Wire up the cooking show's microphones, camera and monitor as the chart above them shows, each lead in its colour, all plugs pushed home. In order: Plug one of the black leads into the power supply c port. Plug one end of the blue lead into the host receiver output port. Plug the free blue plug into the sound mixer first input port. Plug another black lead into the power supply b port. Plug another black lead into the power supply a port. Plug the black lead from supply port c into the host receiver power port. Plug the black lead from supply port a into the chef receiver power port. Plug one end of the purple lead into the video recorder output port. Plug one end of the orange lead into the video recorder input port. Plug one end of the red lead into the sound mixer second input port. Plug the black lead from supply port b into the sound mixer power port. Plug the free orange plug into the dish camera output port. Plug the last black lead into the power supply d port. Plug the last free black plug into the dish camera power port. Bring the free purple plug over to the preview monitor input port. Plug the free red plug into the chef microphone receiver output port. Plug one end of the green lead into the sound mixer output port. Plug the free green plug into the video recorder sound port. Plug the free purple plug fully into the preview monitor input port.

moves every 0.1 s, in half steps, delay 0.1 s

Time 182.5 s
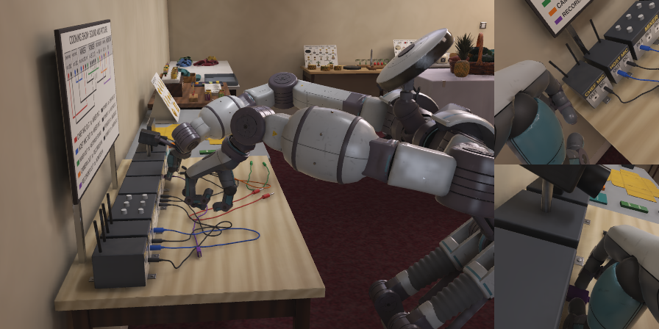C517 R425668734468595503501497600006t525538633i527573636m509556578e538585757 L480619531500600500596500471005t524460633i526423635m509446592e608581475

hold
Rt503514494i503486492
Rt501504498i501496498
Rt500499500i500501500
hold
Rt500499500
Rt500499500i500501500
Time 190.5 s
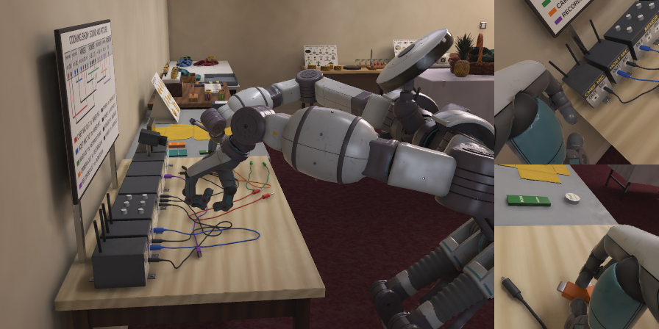C517 R469667783479597513553500585005t524539632i527574635m509555579e568585788 L480618531500600500596500471005t524460633i526423635m509446592e608581475

R489454471501492502500
R482438459502488503500
R476434443504482502500
R471442430505478504500e481464477
R464456417504474505500e474466472
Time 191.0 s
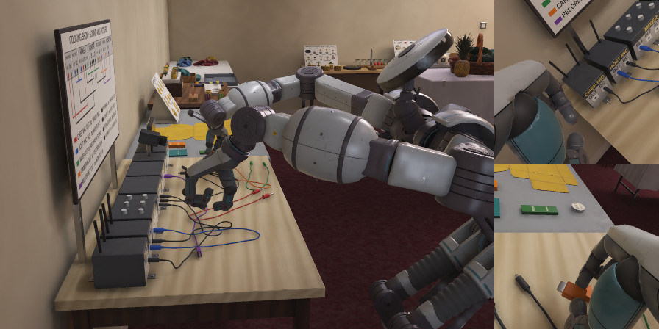C517 R465655774477597512545500589006t524539632i527574635m509556579e567581786 L481618531500600500596500471005t524460633i526423635m509446592e608581475

R460470411505472506500
R460486408505472506500
R459496406505472506500
R460502408503470508500t502509497i501492497
R462506407503470508500t502508497
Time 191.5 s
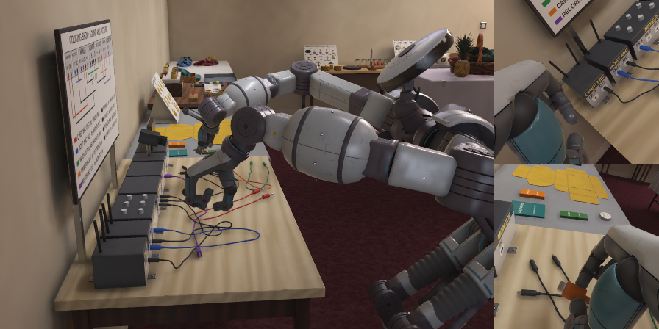C517 R455648752469595510523497597006t524539632i527574635m509556579e559576778 L480618531500600500596500471005t524460633i526423635m509446592e608581475

R463516411503472508500t502510496i502491496e468496466
R462532414501474509500t502509496e466498463
R468548425500476507500t502510496e466512467
R475556442499480506500t503512495i502489494e474522477
R483552460501486504500t503514494i502487493e480520482
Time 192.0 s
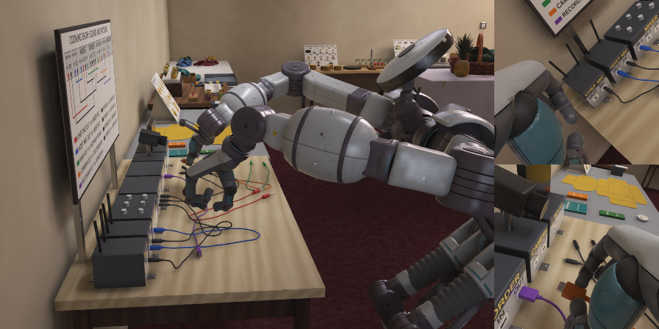C517 R445654729462592504499495600006t524539632i527574635m509556579e550576769 L481618531500600500596500471005t524460633i526423635m509446592e608581475

R490540475500490503500t503516493i502485492
R494522485500494503500i502486493
Rt502512495i502489495m500500499
R499504498t502508497i501493497
hold
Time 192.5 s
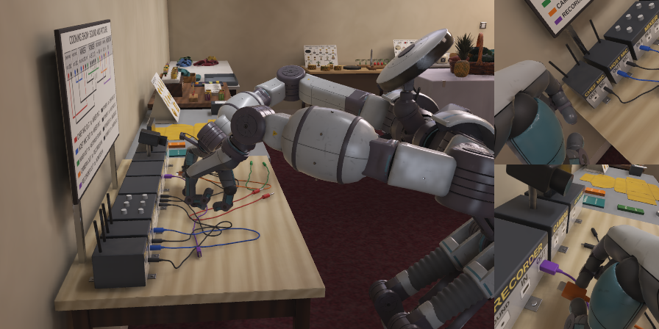C517 R442662722460591502491494599006t524539632i527574635m509556578e546579766 L480618531500600500596500471005t524460633i526423635m509446592e608581475

hold
Rm500500501
hold
R503500500
hold
R501500502
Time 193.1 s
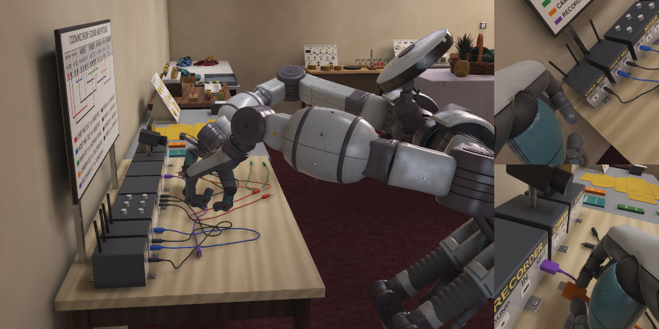C517 R442662722459591501491495599006t524539632i527574635m509556579e546579766 L481618531500600500596500471005t524460633i526423635m509446592e608581475

hold
hold
R487508499500498493500
R473516497499496486500
R464522494501496482500
R462522495501496482500
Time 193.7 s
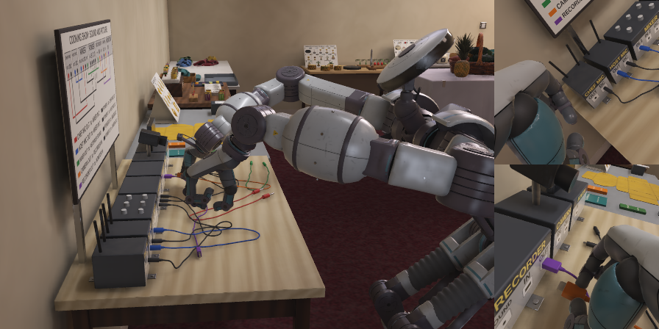C517 R440664722464593501490495599006t524539632i527574635m509556579e545580764 L481618531500600500596500471005t524460633i526423635m509446592e608581475

R462520495502496486500t502510496i502491496
R469516498t502512495i502489495
R482508499500500497500t502514494i502487493
R494502499500500500500t503516493i503485492
Rt502512495i502489495m500500499
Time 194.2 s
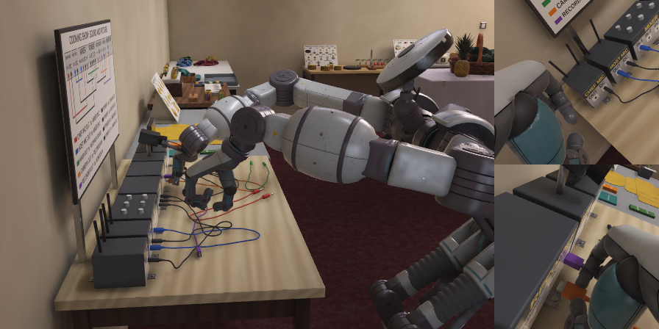C517 R432669721474597501487495599006t524539632i527574635m509556579e538583756 L480618531500600500596500471005t524460633i526423635m509446592e608581475

Rt502508497i501493497
hold
hold
R493500500500502500500
R489498498500504500500
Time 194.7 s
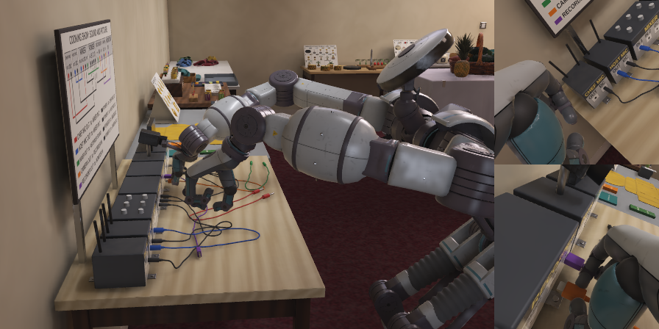C517 R432669721474596501487495599006t524539632i527574635m509556578e538583756 L480618531500600500596500471005t524460633i526423635m509446592e608581475

R488496497
R489498498t502509496i501492496m500500501
R494502502t502508497i501493497
R497504502
R498506504
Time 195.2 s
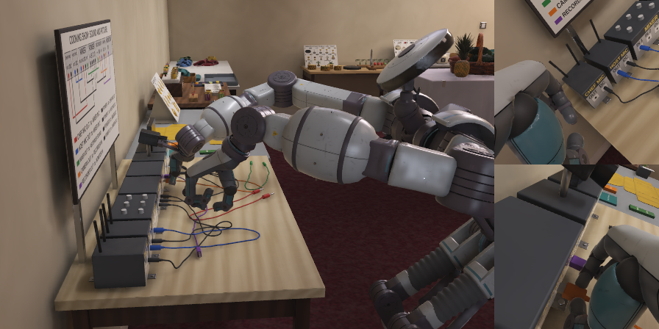C517 R429668721474596502489495599006t524539632i527574635m509556578e537583754 L481618531500600500596500471005t524460633i526423635m509446592e608581475

hold
R498504501
R497500500498502501500t501509496i501492496
R494500499496506501500
R494498499496508501500t502511496i502490495
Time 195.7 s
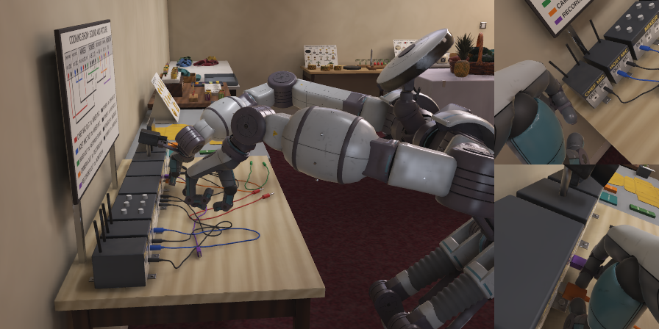C517 R429669721473596502489495599006t524539632i527574635m509556579e537584754 L481618531500600500596500471005t524460633i526423635m509446592e608581475

R493500497502510499500t502513495i502488494
R493500497507512500500t503515494i503486493
R492502496503512500500t504516492i503485491
R492502499496510501500t504518491i503483490
R490502500496508498500
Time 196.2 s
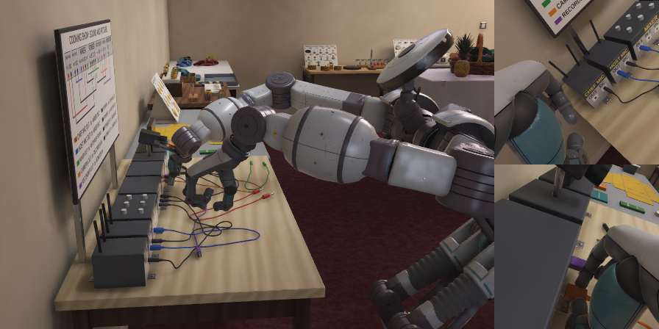C517 R428669721473596505498495600005t523540632i527574635m509556579e535584750 L481618531500600500596500471005t524460633i526423635m509446592e608581475

R490502500502504499500
hold
R489500498
R489500498503500500500
R489500498504500499500
